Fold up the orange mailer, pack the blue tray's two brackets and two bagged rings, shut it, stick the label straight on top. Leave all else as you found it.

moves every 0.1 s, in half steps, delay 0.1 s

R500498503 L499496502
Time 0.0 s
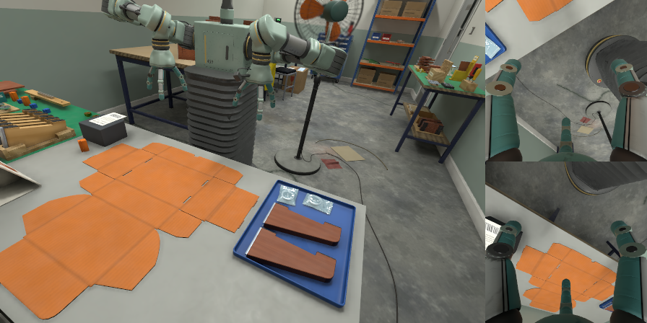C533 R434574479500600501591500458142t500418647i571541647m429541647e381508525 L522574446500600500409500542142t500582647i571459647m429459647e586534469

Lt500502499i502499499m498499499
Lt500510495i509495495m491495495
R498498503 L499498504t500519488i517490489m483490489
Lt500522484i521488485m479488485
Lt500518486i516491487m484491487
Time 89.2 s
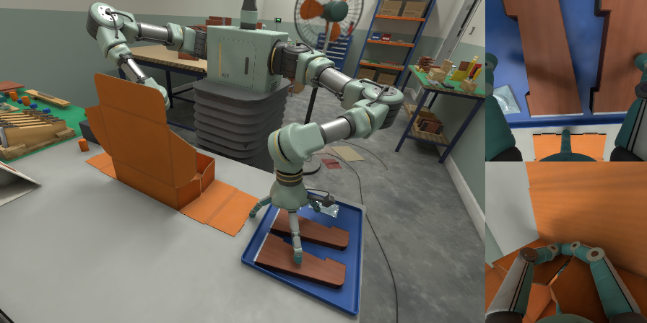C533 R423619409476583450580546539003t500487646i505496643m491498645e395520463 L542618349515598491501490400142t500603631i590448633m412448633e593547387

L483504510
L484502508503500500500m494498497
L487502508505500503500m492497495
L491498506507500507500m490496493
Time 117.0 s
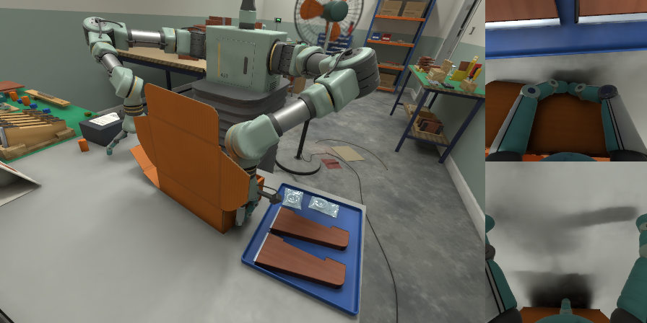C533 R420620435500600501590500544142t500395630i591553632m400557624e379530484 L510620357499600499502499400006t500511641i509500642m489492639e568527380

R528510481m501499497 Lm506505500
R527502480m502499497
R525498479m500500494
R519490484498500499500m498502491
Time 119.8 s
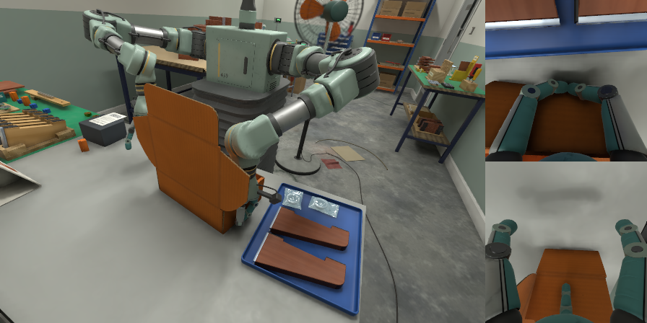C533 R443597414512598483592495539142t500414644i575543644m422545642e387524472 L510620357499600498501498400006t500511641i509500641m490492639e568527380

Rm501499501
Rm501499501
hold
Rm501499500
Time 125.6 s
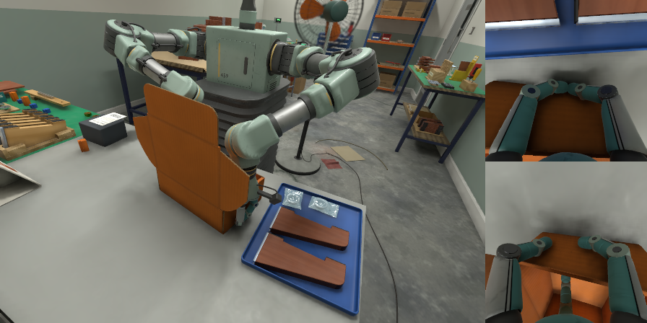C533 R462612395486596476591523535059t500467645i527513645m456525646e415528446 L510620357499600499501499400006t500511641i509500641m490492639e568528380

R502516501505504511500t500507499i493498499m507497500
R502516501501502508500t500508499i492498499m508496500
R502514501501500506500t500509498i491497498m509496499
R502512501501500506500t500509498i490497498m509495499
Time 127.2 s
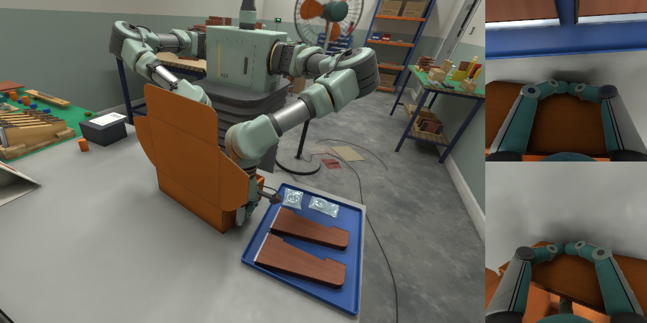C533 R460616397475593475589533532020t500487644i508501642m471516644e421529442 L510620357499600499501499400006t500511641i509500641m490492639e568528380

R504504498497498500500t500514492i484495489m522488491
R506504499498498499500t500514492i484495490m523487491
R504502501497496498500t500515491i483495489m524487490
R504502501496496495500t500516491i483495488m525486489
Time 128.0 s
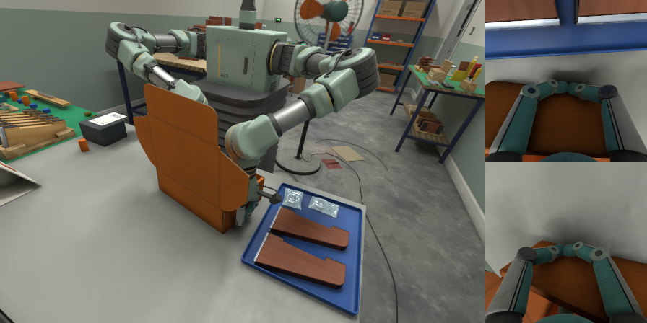C533 R459617397480592467589531533009t500490643i505499640m480511643e417530444 L510620357499600499501499400006t500511641i509500641m490492639e568527380

R503496500486490485500t500519488i479492484m520489487
R504496501488490486500t500521488i477490483m519489488
R506496499489492487500
Ri476490482
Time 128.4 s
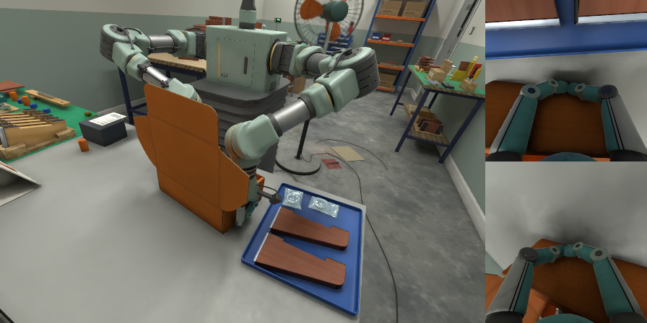C533 R459617397489591460590527535004t500492643i505500641m486508642e410532448 L510620357499600499501499400006t500511641i509500641m490492639e568527380

R507496497495496494500t500521487i475489482m519489487
Rt500522486i475489481
Rm520488486
hold
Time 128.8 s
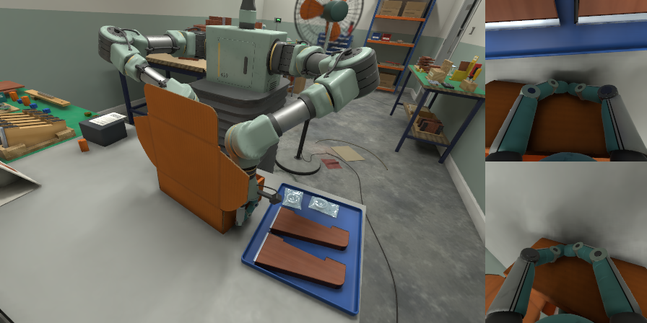C533 R459616397492590458590525536004t500492644i505500642m485509643e408533450 L510620357499600499501499400005t500511641i509500641m490492639e568527380

Rt500523485i474488480
hold
hold
Rm521488485
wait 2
R508502496506504509500
R509506494510508517500
R511510495508508520500
R511516495501504516500
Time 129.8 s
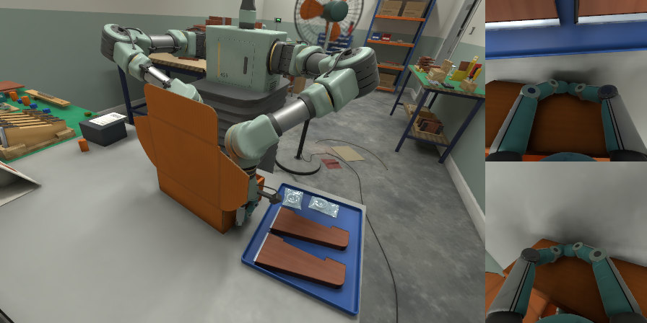C533 R459616397484591461589530533003t500492644i505500642m486508642e412532448 L510620357499600499501499400006t500511641i509500641m490492639e568527380

R510522497495502511500
R507526497491500509500m520489487
R507530497490498507500
R506532499490498507500
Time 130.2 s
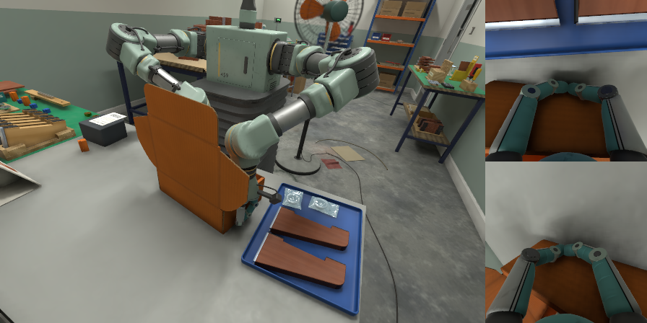C533 R459617397476588459588538530003t500492645i505499642m486507641e417531444 L510620357499600498501498400006t500511641i509500641m490493639e568528380

R507536500490496507500
R507540500489496509500i473488479e525522486
R507542500489496512500
R507542500488496513500
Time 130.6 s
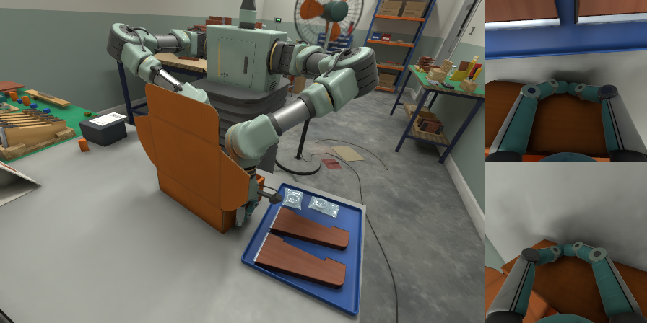C533 R460617397475587457588539528003t500492645i505499642m487507641e418531444 L510620357499600498501498400006t500511641i509500641m490493639e568528380

hold
Rt500524484
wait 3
R506540499 L504530505i493499498m504504501
R506536499490496510500t500524485i474490480m518490488 L504526505t500500501i495498499m503503502
R504530501t500518489i480492486m514492491 L503522502i497498500m502502502
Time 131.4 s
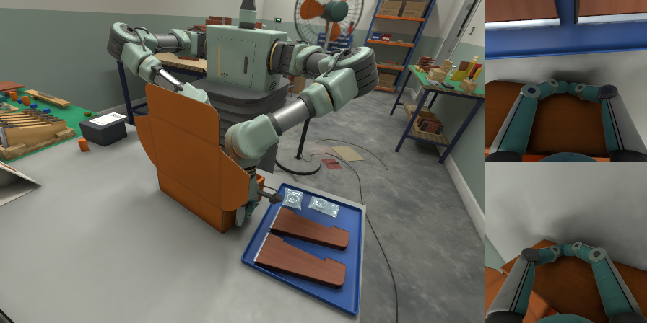C533 R460617397475587457588539528003t500491645i505498642m487507641e418531444 L510620357499600498501498400006t500511641i509500641m490493639e568528380

R504526501493496510500t500507497i493497496m505497498 L503518502501500498500i499499500m501501501
R503520500494496508500t500499500i501500500m500501500 L502516501t500501500i500499500m501500500
R502514501495498507500t500499499i502501500m499501500 L502512501m500501500
R499508502494498505500t500501499i499500500m501501500 L502506501m500501500
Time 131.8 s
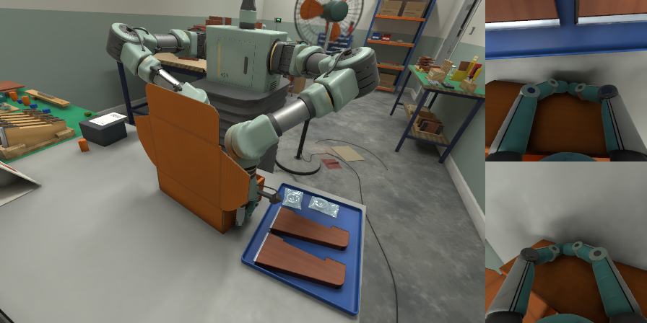C533 R460618397476588458588538529007t500489646i507499642m485507642e418531444 L510620356499600499502499400007t500511641i510500641m489492639e568527380

R499500502495500504500t500501499i500501500m500501500 L500500500500500500500m500500501
R500490503500500500500t500497499i502502500m497502500 L502490501497502500500t500503501i502499501m499500501
R504470508511500495500t500488500i510509502m489507503 L506466509498506499500
R508446513524498487500i509508503m489507504 L510436520500510500500t500504500i504497500m498500501e527478507
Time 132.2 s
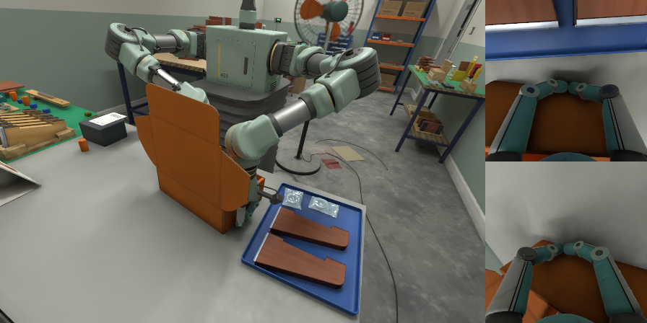C533 R460617397477589460589536529012t500486645i508500642m483509642e417530444 L511620356499600498501498400010t500513642i511500642m488491640e568527380

R512428518533498482500t500490501i511509503m490507503 L513410529501514498500i503498500
R514424522537498480500t500494501i509507502m494504502 L518404533501516498500t500504500i504497500m497498500
R515424520538500478500i507506502m498501501 L520406527501516498500t500508503i509492503m491495504
R510426520538500478500t500496501i506505501m499500501 L527416514503516500500t500510504i510490504m490495505
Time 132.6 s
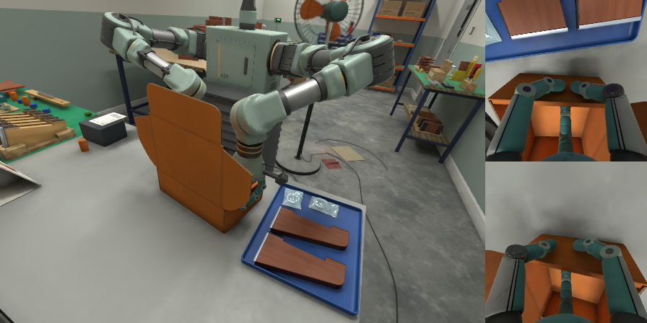C533 R463604401488598481592518536040t500473646i522512646m471517646e414522448 L514603361500600499491499400022t500520643i516495643m483489641e576518383

R500426524531500478500m502499500 L540436489503518500500t500517504i516487504m483492505
R483428534522498479500t500495500i505503500m500501500 L553458464501520498500t500508502i507493502m492497503
R456428547510498480500t500496500m500501500 L567478437501524498500t500512501i511492501m489494501
R433430556500498483500t500496500i504502500m499501500 L574490420500524500500t500504500i504497500m496498500e529522504
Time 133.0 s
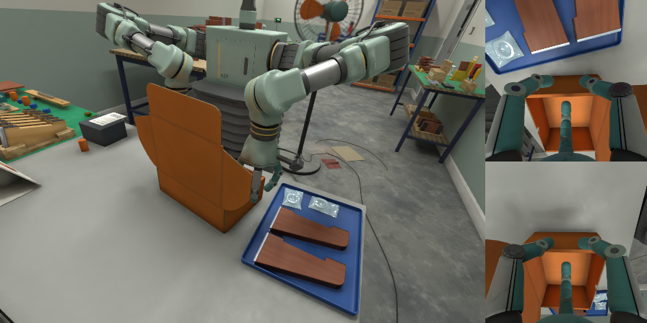C533 R461591407502600497593500538048t500468647i527515647m472517647e407517453 L523594356500600500479500402052t500534647i529484646m470483646e583514386

R413436556493500485500t500496500i504503500m497501500 L580496412500524500500t500511500i510494500m490494500
R403442549488500489500t500496500m497501500 L581500411500526500500t500504500i504497500m496498500
R396456536489500492500t500496500i504502500m496502500 L581504411498526499500t500510500i509494500m490494500
R388466523490498497500t500497500i503502500m497502500 L577506413498526499500t500516500i514492500m486492500
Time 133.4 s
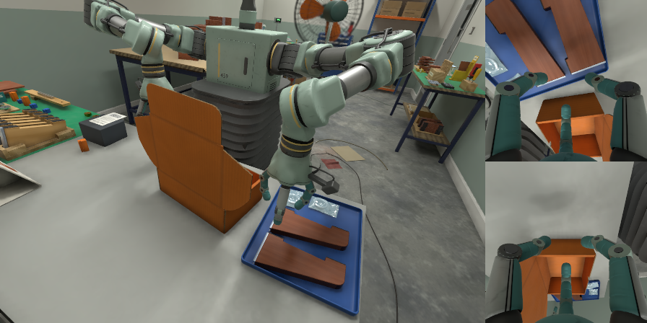C533 R447582414509599492592495538055t500464647i531518647m469518647e394513466 L535594341500600501466501406069t500542647i536479646m463478646e587517387

R381476511490498500500t500497500i503502500m497502500 L564508428498520499500t500517500i515491500m487492500
R377480503490498503500t500497500i503502500m497502500 L547506448498516499500i510494500
R374482501490500503500t500497500i503501500m497501500e466496569 L526502474
R372484500490500503500t500497500i503502500m497502500 L511500491
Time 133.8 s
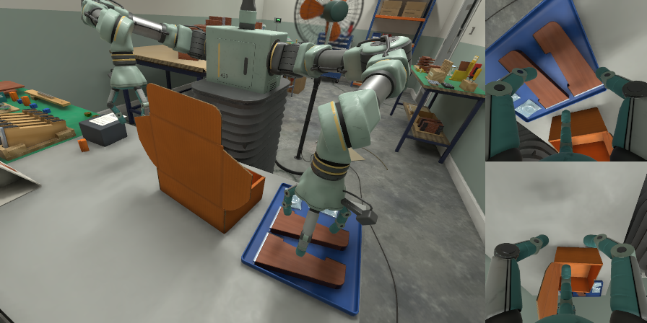C533 R426578415510598486592497540064t500460647i534520647m466520647e384513482 L546596329500600500455500411102t500560647i551471647m449470647e586520386

R374482501489500505500t500497500
R374484501489498505500t500497500i503502500m497502500 Lm499500500
R378484502489498505500
R386486502490498503500t500498500i502501500m498501500
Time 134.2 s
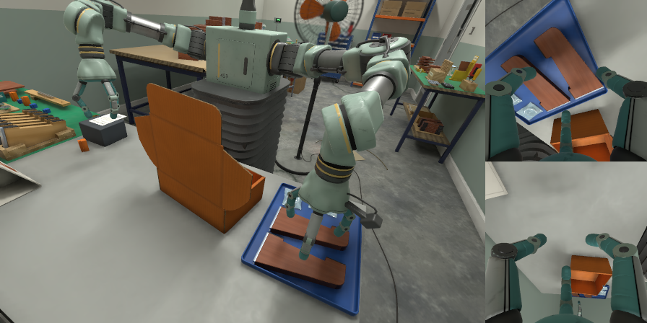C533 R403575415508598479592501540071t500457647i537522647m463522647e379513494 L547596328500600500455500411103t500560647i551470647m448470646e586521385

R411488500493500503500
R440490501496500502500
R470494501
hold
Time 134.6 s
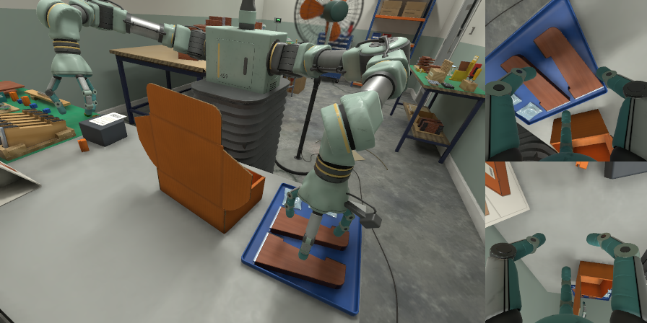C533 R388573415507597476591503541073t500455647i538522647m462522647e376514499 L547596328501600500455500411104t500560647i551470647m448470647e586521385

L500496503
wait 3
R500496503
R501496506 L502496504
hold
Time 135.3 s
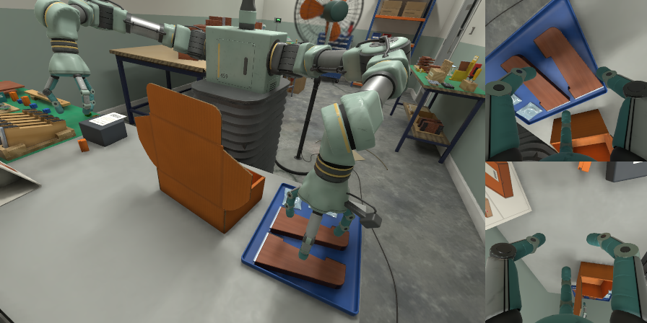C533 R387573414507597476591504541073t500455647i538522647m462522647e376514500 L547596328500600500455500411104t500560647i551470647m448470647e586521385

hold
hold
hold
L502512504
L501530506t500501500i501499500m499499500
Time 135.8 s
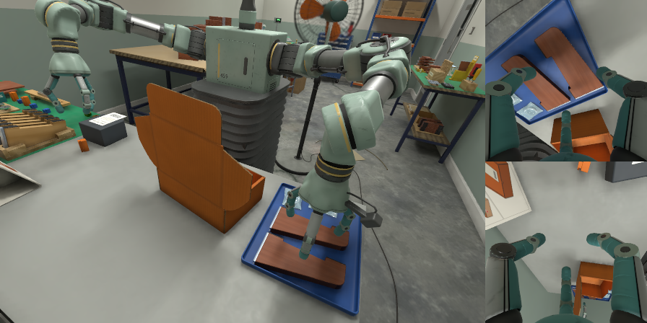C533 R387573415507597476591504541073t500455647i538522647m462522647e376514500 L547596328500600500455500411104t500560647i551470647m448470647e586521386

L501558506
L501578506500498500500
L502584504
L500574503
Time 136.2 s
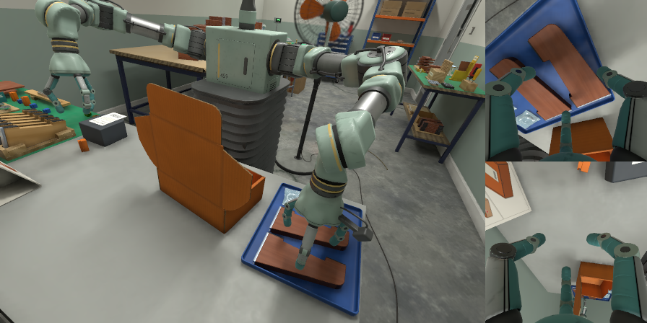C533 R387573415507597476591504541073t500455647i538522647m462522647e376514500 L547607329501600500455500411105t500561647i552470647m448470647e586525385

L500552503
L499534504
hold
L500504503
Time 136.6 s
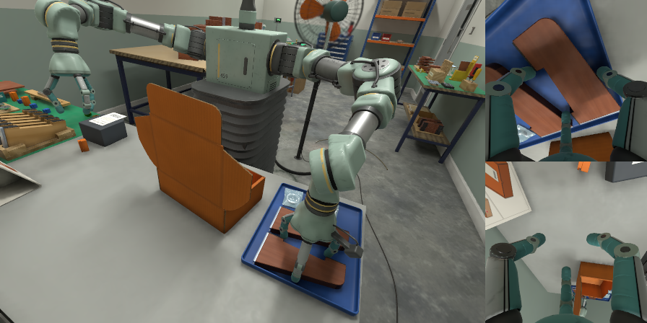C533 R388573415507597476591504541073t500455647i538522647m462522647e376514500 L547617329501600500455500411105t500561647i552469647m447470647e585531384

hold
Lt500495500i497502500m504502500
Lt500494500i496503500m504503500
Lm504503500
Lt500502500i496503500m504503500
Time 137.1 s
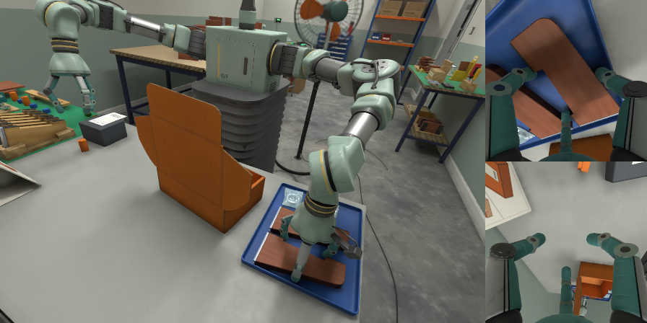C533 R387573415507597476591504541073t500455647i538522647m462522647e376514500 L547617329500600500455500411099t500558647i550471647m451471646e584532384

Li496503500m504503500
Li496503500m504503500
Li496503500m504503500
Li496503500m505503500
Li496503500
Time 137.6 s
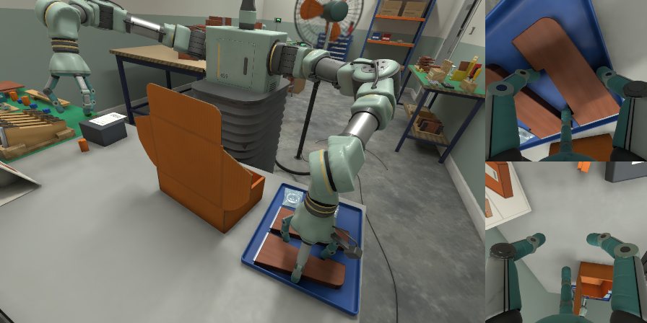C533 R388573415507597476591504541073t500455647i538522647m462522647e376514500 L547617329500600500455500410094t500560647i546473647m455474646e584532384

Li496503500m504502500
Li496503500m504502500
Li496503500m504502500
Li496502500m504502500
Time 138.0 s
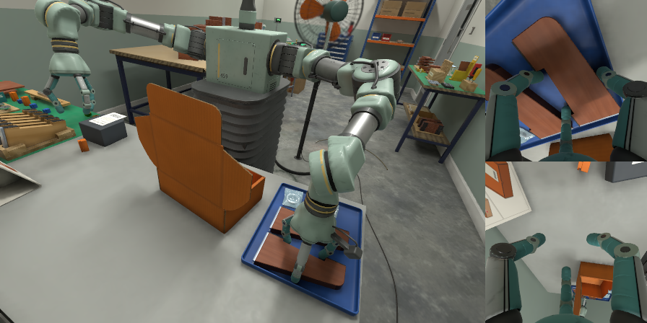C533 R388573415507597476591504541073t500455647i538522647m462522647e376514500 L547617329500600500455500410086t500560647i541477647m460477646e584532384

Li496502500m504502500
Li495502500m504503500
Li496502500m504503500
Li496503500m504503500
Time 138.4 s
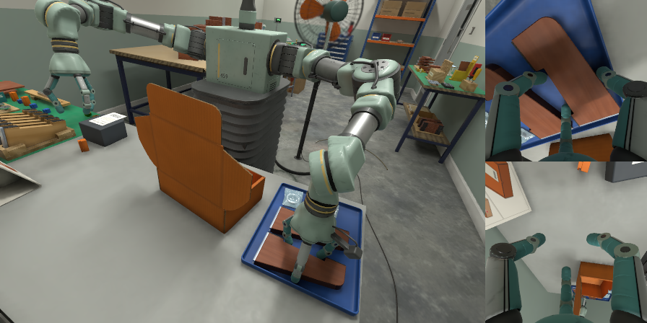C533 R388573415507597476591504541073t500455647i538522647m462522647e376514500 L547617329500600500455500410079t500560647i536479647m465479647e584532384

Li496503500m504502500
Li496503500m504502500
Li495502500m504502500
Li495502500m504503500
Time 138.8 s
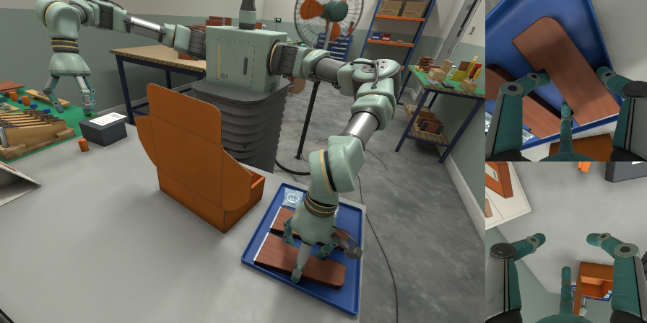C533 R388573415507597476591504541073t500455647i538522647m462522647e376514500 L547617329500600500455500411072t500560647i531483647m469482647e584532384

Li495502500m504503500
Li496503500m504503500
Li496503500m505503500
Li496503500m505503500
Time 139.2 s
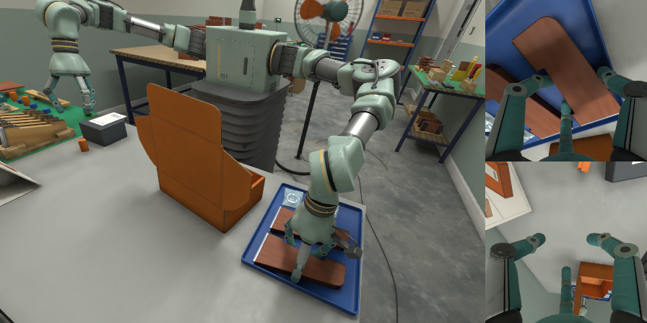C533 R388573415507597476591504541073t500455647i538522647m462522647e376514500 L547617329500600500455500411066t500561647i526485647m473484647e584532384

Li495503500m505504500
Li500500499m505504499
Lm505504499
Li501500500m505504499
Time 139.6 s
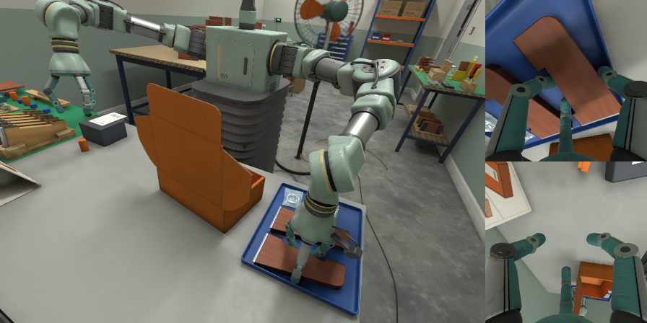C533 R388573415507597476591504541073t500455647i538522647m462522647e376514500 L547617329500600500455500411061t500562646i523487646m478486647e584532384

Lm505505499
Li501500500m505505499
Lm505505499
Lm505505499
Lm505505499
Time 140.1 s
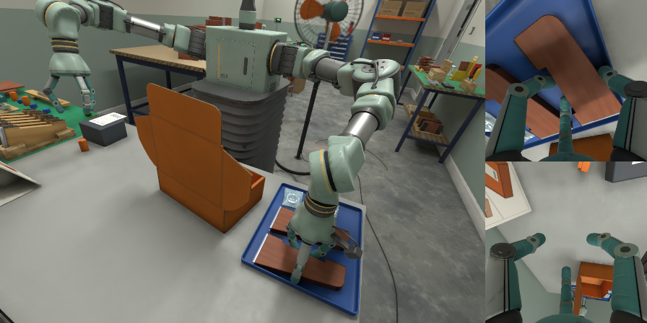C533 R388573415507597476591504541073t500455647i538522647m462522647e376514500 L547617329500600500455500410059t500563646i524486646m482487647e584532384

Lm505505499
Lm505506499
Lm505506499
Lm506506498
Lm506507498
Lm506507498
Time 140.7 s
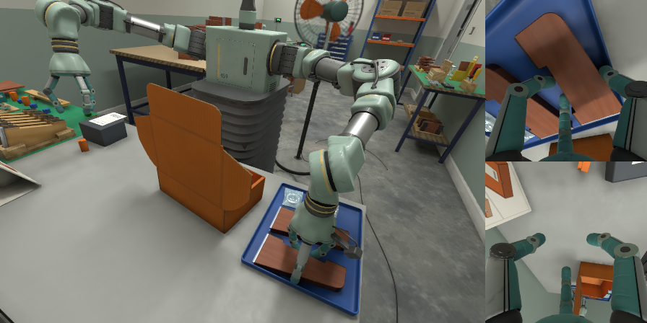C533 R388573415507597476591504541073t500455647i538522647m462522647e376514500 L547617329500600500455500410057t500564646i524486646m487488648e584532384

hold
Lm506507498
hold
Lm506508498
